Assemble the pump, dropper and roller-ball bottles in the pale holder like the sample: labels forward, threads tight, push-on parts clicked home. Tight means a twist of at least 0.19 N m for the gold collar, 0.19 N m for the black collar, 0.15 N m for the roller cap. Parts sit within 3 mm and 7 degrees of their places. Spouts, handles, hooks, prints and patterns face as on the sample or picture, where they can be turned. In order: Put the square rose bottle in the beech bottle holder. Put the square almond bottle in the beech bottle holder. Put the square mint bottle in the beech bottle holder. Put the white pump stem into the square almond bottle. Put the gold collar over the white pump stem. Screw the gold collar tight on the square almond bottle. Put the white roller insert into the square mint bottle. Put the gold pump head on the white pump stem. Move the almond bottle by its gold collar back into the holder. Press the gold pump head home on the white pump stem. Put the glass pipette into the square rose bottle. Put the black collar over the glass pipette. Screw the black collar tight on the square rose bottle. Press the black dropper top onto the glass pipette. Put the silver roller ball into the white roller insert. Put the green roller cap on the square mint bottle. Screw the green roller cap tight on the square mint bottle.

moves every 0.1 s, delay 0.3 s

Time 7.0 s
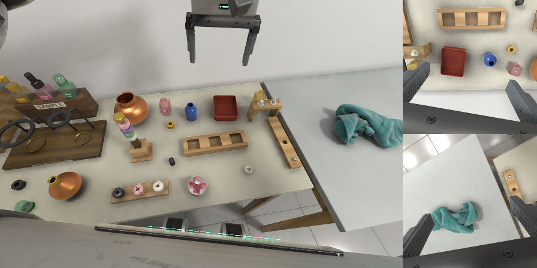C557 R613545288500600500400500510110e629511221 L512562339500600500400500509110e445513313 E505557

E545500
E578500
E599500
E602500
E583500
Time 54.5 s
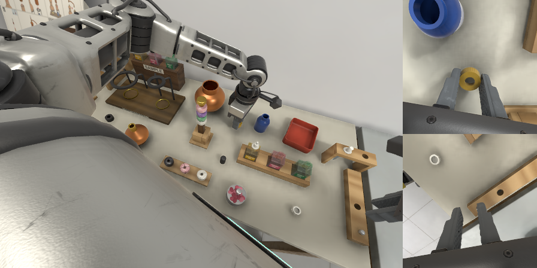C557 R590596263500600500574500567022e621543197 L535621338500600500449500414028e467542342 E537557

L505469478500466500500e505486501
L506472474499466500500e509488500
L506477469499466500500e512491499
L507482467500466500500e515494498
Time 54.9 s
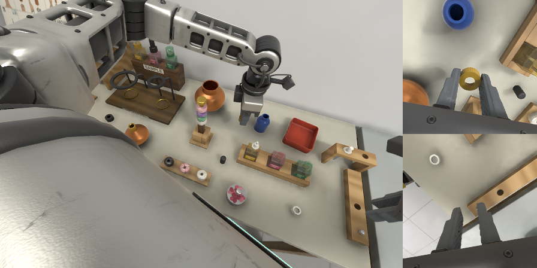C557 R590596263500600500574500567022e621543197 L537606330500600501496501400028e467536342 E537557

L507490465500466500500e518498497
L507497466499469500500e520501496
L505502475499477500500
L503503485500485500500
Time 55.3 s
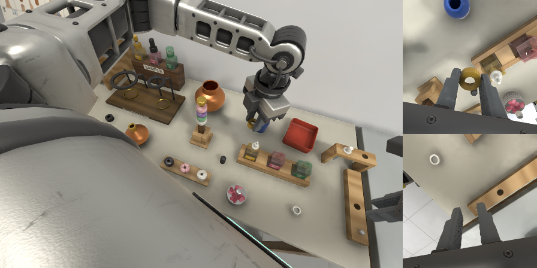C557 R590596263500600500574500567022e621543198 L539598316500600501545500411028e473534342 E537557

L502503492500492500500
L501502495500496500500
L500501498
hold
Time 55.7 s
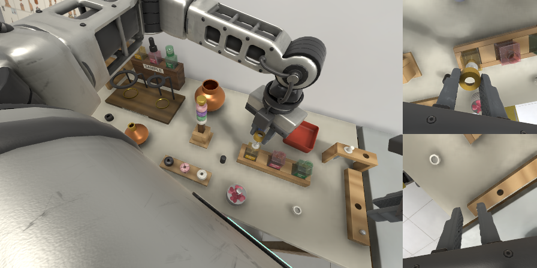C557 R590595263500600500574500567022e621542198 L541598308500600500566500425028e477534341 E537557

hold
hold
L500509501
L500518501
L500519500
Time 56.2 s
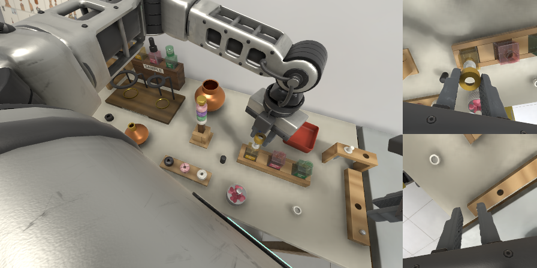C557 R590595263500600500574500567022e621542198 L541599307500600500567500426028e478534341 E537557

L501514500
L500508500
hold
hold
